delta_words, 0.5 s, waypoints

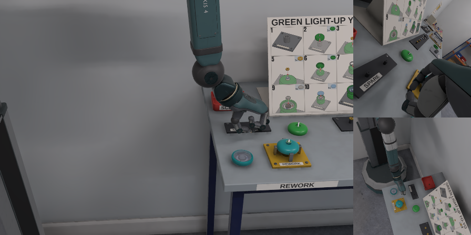R 189 584 840, 6 100 1, 99 -6 12, 1, tips 18 34 106, 19 56 108, 7 44 65. Camera 627, -1 53 85, 100 2 0

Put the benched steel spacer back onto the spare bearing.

R right 73 up 27 near 40 cw 4 close 1t500502498i501496498m500500500
